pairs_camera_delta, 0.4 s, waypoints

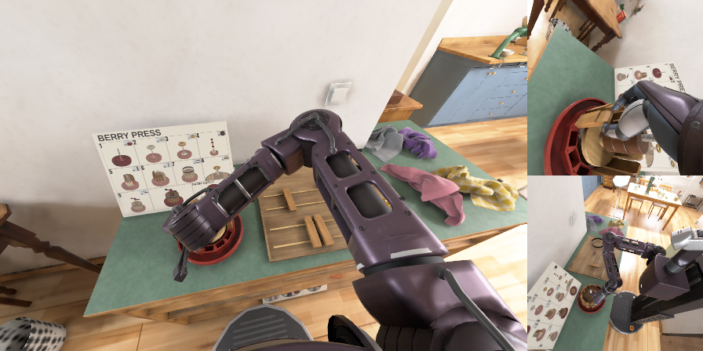R -198 152 461, 6 48 87, -94 -27 21, 18, tips 13 18 104, 12 60 106, 6 38 53, -9 36 47, -18 35 43. Base. Camera 1383, 0 -68 -74

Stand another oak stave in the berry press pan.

position x=+39 y=-21 z=-23 rotation rx=-1.6 ry=-2.2 rz=-2.3 grip=+4 thumb thumb_x=+0 thumb_y=-3 thumb_z=+0 index index_x=+0 index_y=+4 index_z=+0 middle middle_x=+0 middle_y=-1 middle_z=+9 ring ring_x=+0 ring_y=-2 ring_z=+6 little little_x=+0 little_y=-2 little_z=+5 | base forward=+0 left=+0 turn_left=+0.0
